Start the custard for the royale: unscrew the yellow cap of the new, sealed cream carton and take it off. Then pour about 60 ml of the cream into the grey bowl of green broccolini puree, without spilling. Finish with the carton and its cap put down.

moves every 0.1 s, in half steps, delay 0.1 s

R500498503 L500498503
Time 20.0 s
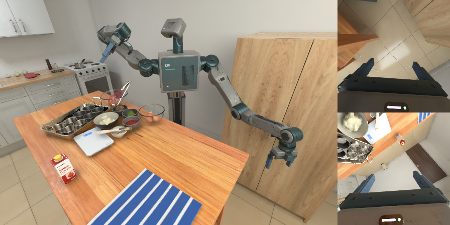C530 R411537473452558434551458425110e383512581 L647677401500600500600500508110e622636487

R500494503 L500494503
R500486503e500486497 L500486500e499488498
R500474503e500474497 L500474500e499474498
R501460504e497460497 L500460500e499460498
R501448504e502448499 L500446503e499450498
R500436503e509436505 L500434503e500444497
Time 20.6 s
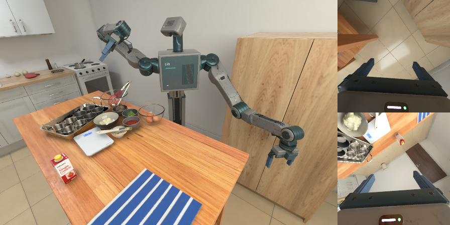C530 R411532473452558434551458425110e383507581 L647673401500600500600500508110e622631486

R500432503e514430507 L500430503e500442497
R500434503e511434504 L501434502e500442497
R501438502e507438502 L501438502e500442497
R501444502e500444497 L501444502e499444498
R500444503e500444497 L498444501e499444498
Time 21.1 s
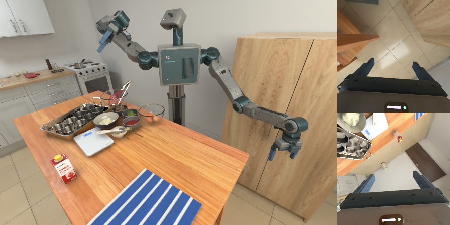C530 R411520473452558434551458425110e385494583 L648660401500600500600500508110e622619486

R500444503e499444498 L498442501e499444498
R500444503e499444498 L500444503e499444498
R501442504e500442497 L500442503e499444498
R501442504e500442497 L500442503e499442498
R500442503e500442497 L501442502e499442498
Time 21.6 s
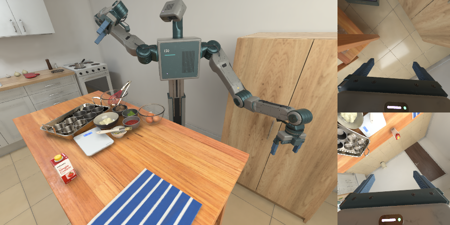C530 R411509473452558434551458425110e385483583 L647649401500600500600500508110e622608486

R500442503e500442497 L501442502e499444498
R500444503e499444496 L501444502e499444498
R500444503e500442497 L500442503e499444498
R500442503e502442499 L500442503e499444498
R500442503e502442499 L500442503e499444498
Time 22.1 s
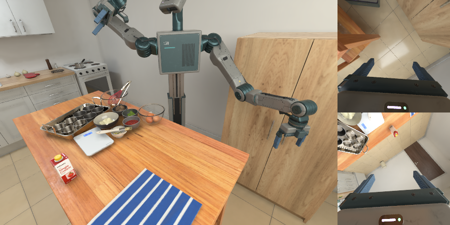C530 R411497473452558434551458425110e385472582 L647638401500600500600500508110e622597486

R500444503e500442497 L500444503e499444498
R501450504e494448492 L501448502e499444498
R500460503e484456487 L501458502e497448500
R500472503e487470487 L498472501e497462500
L498484501
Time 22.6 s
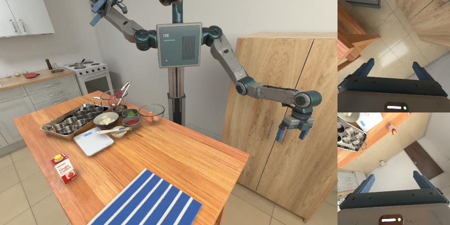C530 R411488473452558434551458425110e383463581 L648628401500600500600500508110e622586486

hold
hold
hold
hold
R501496502
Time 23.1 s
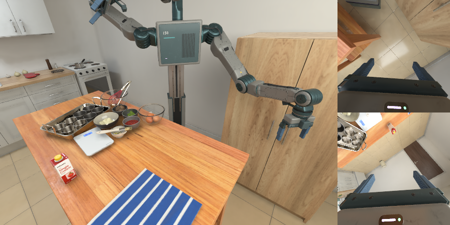C530 R411487472452558434551458425110e383463581 L647627401500600500600500508110e622586487

R505498496500498497500
R507502486501494494500
R512506474501488489500
R518508462501484486500
R523512450502480480500
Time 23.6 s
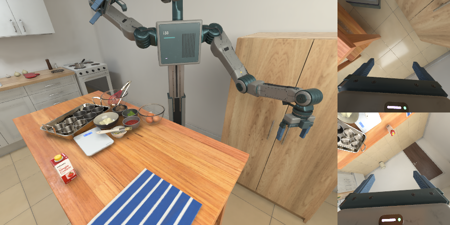C530 R413487470457560433553456427110e381463578 L648627401500600500600500508110e622586486

R531516440501476476500
R536518431501472470500
R543518423500470466500
R545520416499468462500
R547524409498468457500
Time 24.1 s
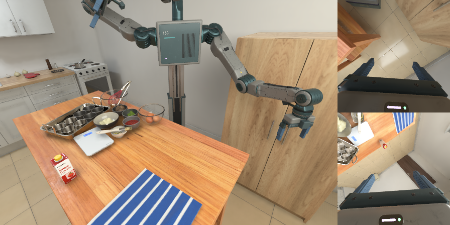C530 R419491456481567428556447436110e373467565 L647627401500600500600500508110e622586486

R547526404497468453500
R545528398495468447500
R541528393493470441500
R534532388490474438500
R523536384489480434500
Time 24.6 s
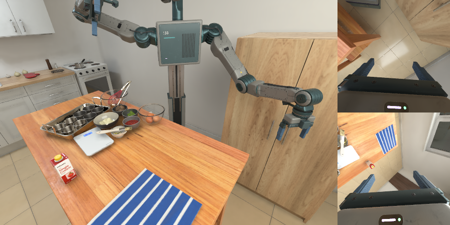C530 R429497435521565427546428449110e363483545 L647627401500600500600500508110e622586487

R510544380489486431500
R495552382487492428500
R482558385485500426500e480644429
R474558394483506423500e489658439
R468550405480510420500e500652453
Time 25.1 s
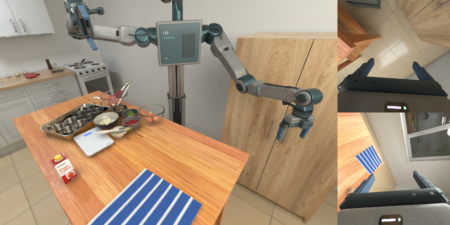C530 R430507411554540426509410458110e358509528 L647627401500600500600500508110e622586487

R466536419478514417500e509662461
R462524430477518415500
R452524436478524414500
R439536442481530414500
R424556443485536416500
